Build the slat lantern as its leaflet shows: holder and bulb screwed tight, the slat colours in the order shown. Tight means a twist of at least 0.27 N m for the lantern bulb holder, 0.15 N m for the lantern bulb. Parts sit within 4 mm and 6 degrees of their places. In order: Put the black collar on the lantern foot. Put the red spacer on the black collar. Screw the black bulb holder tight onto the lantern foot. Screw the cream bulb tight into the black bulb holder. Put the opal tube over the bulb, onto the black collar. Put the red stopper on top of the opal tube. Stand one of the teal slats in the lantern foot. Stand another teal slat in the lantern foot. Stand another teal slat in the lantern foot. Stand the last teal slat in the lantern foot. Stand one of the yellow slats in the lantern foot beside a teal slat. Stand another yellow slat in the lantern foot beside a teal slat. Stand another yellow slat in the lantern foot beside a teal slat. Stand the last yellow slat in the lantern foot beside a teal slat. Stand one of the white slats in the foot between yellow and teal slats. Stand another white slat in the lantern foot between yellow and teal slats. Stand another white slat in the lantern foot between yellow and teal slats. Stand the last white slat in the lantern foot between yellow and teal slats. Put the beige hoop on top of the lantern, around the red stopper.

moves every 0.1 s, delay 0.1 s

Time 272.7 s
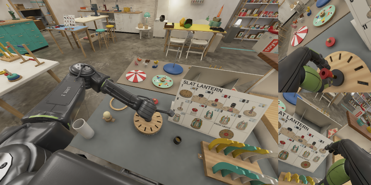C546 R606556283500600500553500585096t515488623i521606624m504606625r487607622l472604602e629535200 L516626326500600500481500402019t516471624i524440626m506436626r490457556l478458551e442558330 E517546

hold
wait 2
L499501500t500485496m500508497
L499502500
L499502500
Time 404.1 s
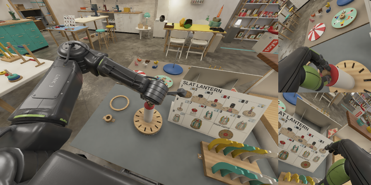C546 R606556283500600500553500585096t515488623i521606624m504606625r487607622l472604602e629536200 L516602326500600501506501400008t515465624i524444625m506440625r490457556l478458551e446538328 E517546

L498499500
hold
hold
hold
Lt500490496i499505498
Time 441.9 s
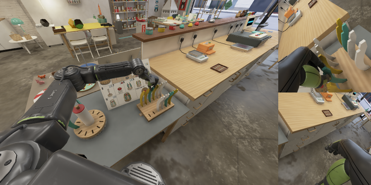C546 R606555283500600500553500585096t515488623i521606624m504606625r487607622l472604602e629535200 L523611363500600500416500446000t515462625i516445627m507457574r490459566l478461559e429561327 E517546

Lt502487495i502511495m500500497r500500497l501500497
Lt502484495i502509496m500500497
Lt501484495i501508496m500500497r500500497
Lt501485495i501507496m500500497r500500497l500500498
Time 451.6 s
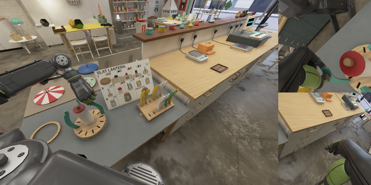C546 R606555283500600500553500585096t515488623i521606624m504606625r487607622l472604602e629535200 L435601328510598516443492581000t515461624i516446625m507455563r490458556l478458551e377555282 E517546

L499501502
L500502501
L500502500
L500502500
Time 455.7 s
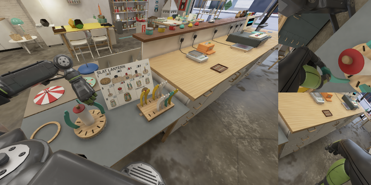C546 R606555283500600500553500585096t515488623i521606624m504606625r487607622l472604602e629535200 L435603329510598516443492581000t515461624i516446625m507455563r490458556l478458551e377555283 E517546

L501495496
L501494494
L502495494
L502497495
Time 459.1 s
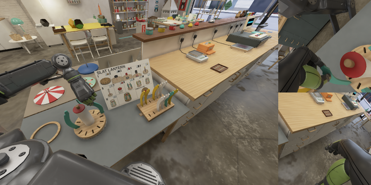C546 R606555283500600500553500585096t515488623i521606624m504606625r487607622l472604602e629535200 L435601327510598517443492582000t516461624i516445625m507455563r490458556l478458551e376555282 E517546

hold
hold
L500500500
L500501502
L500501503
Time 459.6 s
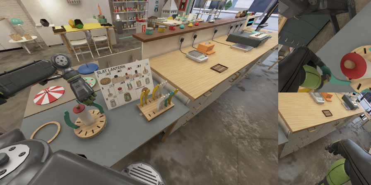C546 R606555283500600500553500585096t515488623i521606624m504606625r487607622l472604602e629535200 L435601327510598517443492581000t516461624i516445625m507455563r490458556l478458551e376555281 E517546

L500501504
L499501504
L499501503
L500501502
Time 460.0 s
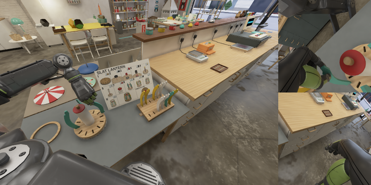C546 R606555283500600500553500585096t515488623i521606624m504606625r487607622l472604602e629535200 L435602328510598516443492581000t516461624i516445625m507455563r490458556l478458551e377555283 E517546

L500502501
L500502500
L500502500
L500502499
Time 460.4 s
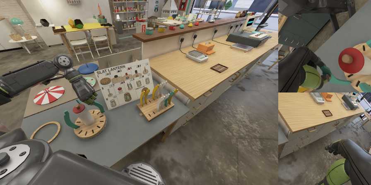C546 R606555283500600500553500585096t515488623i521606624m504606625r487607622l472604602e629535200 L435603329510598516443492581000t516461624i516445625m507455563r490458556l478458551e377556283 E517546

L500502499
L500499500
hold
hold
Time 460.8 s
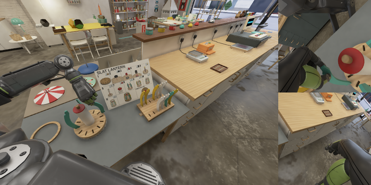C546 R606555283500600500553500585096t515488623i521606624m504606625r487607622l472604602e629535201 L435603329510598516443492581000t516461624i516445625m507455563r490458556l478458551e377556284 E517546

hold
hold
hold
L500498498
L501497498
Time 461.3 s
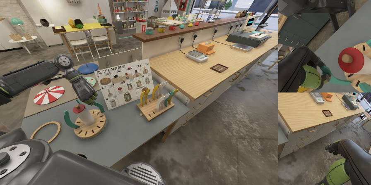C546 R606555283500600500553500585096t515488623i521606624m504606625r487607622l472604602e629535200 L435603329510598516443492581000t516461624i516445625m507455563r490458556l478458551e377556283 E517546

L501495496
L502494494
L502495494
L501497495
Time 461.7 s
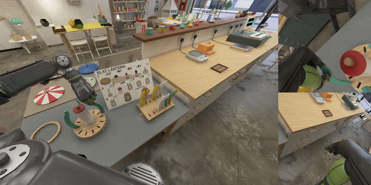C546 R606555283500600500553500585096t515488623i521606624m504606625r487607622l472604602e629535200 L436601328510598517443492582000t516461624i516445625m507455563r490458556l478458551e377555282 E517546

hold
L500499499
hold
hold
L500499500
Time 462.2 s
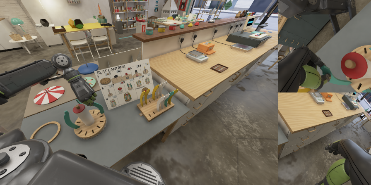C546 R606555283500600500553500585096t515488623i521606624m504606625r487607622l472604602e629535200 L436601327510598517443492581000t516461624i516445625m507455563r490458556l478458551e377555282 E517546

L499500501
L498501502
L498502503
L498501503
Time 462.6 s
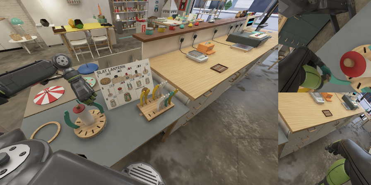C546 R606555283500600500553500585096t515488623i521606624m504606625r487607622l472604602e629535200 L435602328510598516443492581000t516461624i516445625m507455563r490458556l478458551e377555282 E517546

L498501503
L499501502
L499502500
L500502499
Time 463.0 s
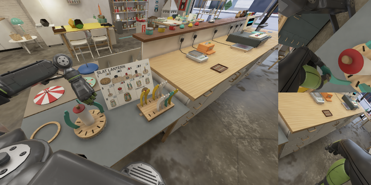C546 R606555283500600500553500585096t515488623i521606624m504606625r487607622l472604602e629535200 L435603329510598516443492581000t516461624i516445625m507455563r490458556l478458551e377555283 E517546

L500502499
L500502500
L500499499
hold
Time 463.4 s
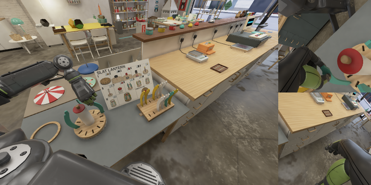C546 R606555283500600500553500585096t515488623i521606624m504606625r487607622l472604602e629535201 L435603329510598517443492581000t516461624i516445625m507455563r490458556l478458551e377556283 E517546

L500499500
hold
hold
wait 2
L500498499
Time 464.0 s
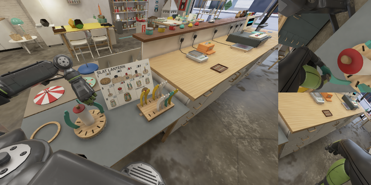C546 R606555283500600500553500585096t515488623i521606624m504606625r487607622l472604602e629535200 L435603329510598516443492581000t516461624i516445625m507455563r490458556l478458551e377555283 E517546

L501497498t501489496i502513495
L501495496
L502495494
L502495494
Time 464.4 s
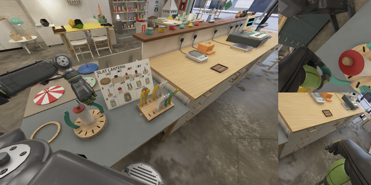C546 R606555283500600500553500585096t515488623i521606624m504606625r487607622l472604602e629535200 L435602328510598516443492581000t515461624i516445625m507455563r490458556l478458551e377555282 E517546

L501496495
hold
hold
hold
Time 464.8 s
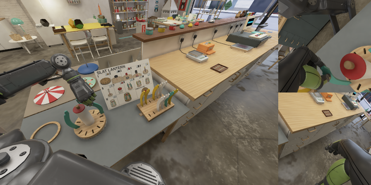C546 R606555283500600500553500585096t515488623i521606624m504606625r487607622l472604602e629535200 L435601326510598517443492581000t515461624i516445625m507455563r490458556l478458551e376555281 E517546

L500500501
L500501503
L500501504
L499501504
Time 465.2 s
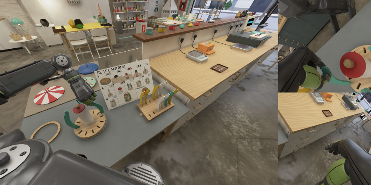C546 R606555283500600500553500585096t515488623i521606624m504606625r487607622l472604602e629535200 L435602327510598516443492581000t515461624i516445625m507455563r490458556l478458551e376555282 E517546

L499501504
L499501504
L499501503
L500501501
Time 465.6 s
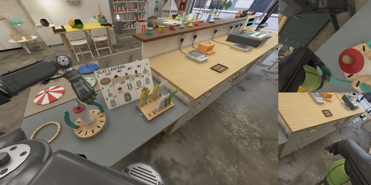C546 R606555283500600500553500585096t515488623i521606624m504606625r487607622l472604602e629535200 L435602329510598516442492581000t515461624i516445625m507455563r490458556l478458551e377556283 E517546

L500502500
L500502499
L500502499
L500502499
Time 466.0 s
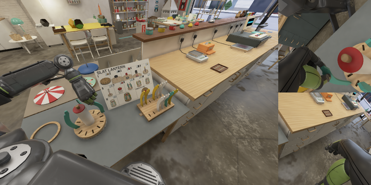C546 R606555283500600500553500585096t515488623i521606624m504606625r487607622l472604602e629535200 L435603329510598516443492581000t515461624i516445625m507455563r490458556l478458551e377556283 E517546

L500499499
hold
hold
hold
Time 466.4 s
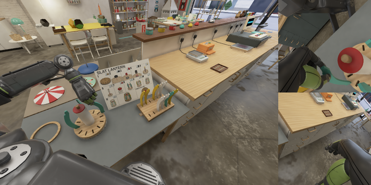C546 R606555283500600500553500585096t515488623i521606624m504606625r487607622l472604602e629535200 L435603329510598516443492581000t515461624i516445625m507455563r490458556l478458551e377556283 E517546

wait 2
L500498499
L501497498
L501495496
L502494495
L502495495
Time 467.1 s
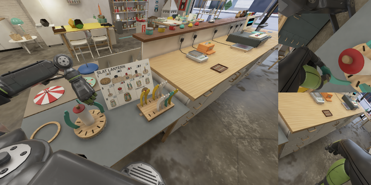C546 R606555283500600500553500585096t515488623i521606624m504606625r487607622l472604602e629535200 L435602328510598516443492581000t515461624i516445625m507455563r490458556l478458551e377555283 E517546

L501497495
hold
hold
hold
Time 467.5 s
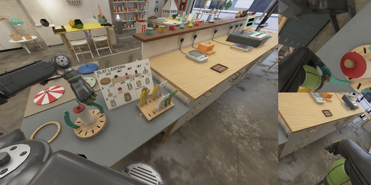C546 R606555283500600500553500585096t515488623i521606624m504606625r487607622l472604602e629535200 L435601327510598517443492581000t515461624i516445625m507455563r490458556l478458551e376555282 E517546

L500499500
L500500502
L500501503
L500502503
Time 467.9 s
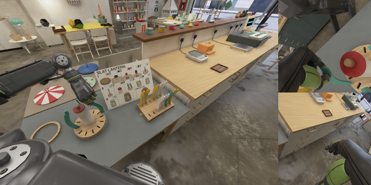C546 R606555283500600500553500585096t515488623i521606624m504606625r487607622l472604602e629535200 L435601328510598516443492581000t515461624i516445625m507455563r490458556l478458551e377555282 E517546

L500502502
L500502501
L500502500
L500502500
